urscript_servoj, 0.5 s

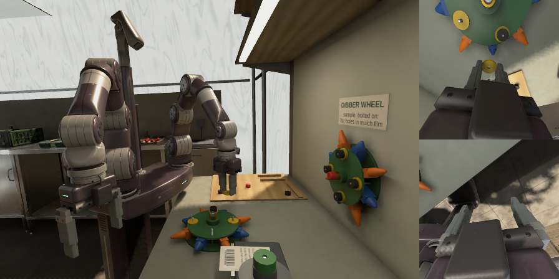R joints 52 -19 41 108 0 49 -52, 230 -402 147, 1 -1 -100, 0 -100 1, 94. L joints -29 14 18 106 -1 42 -77, 374 17 104, 0 1 -100, -96 29 1, 32. Torso joints 612. Base. Camera 634 -662 403, -43 89 -15, 90 43 -4
servoj([0.8997, -0.3313, 0.7164, 1.8874, 0.0018, 0.8594, -0.9021]) # right
rq_move(0) # right
servoj([-0.5048, 0.2428, 0.3178, 1.8475, -0.0140, 0.7409, -1.3503]) # left
rq_move(167) # left
set_torso([0.612])
set_base([0.000, 0.000, 0.0000])

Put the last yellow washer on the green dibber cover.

servoj([0.9006, -0.3305, 0.7161, 1.8867, 0.0034, 0.8607, -0.9040]) # right
servoj([-0.7635, 0.5353, 0.2281, 1.4898, -0.0051, 0.8902, -1.1074]) # left
rq_move(254) # left
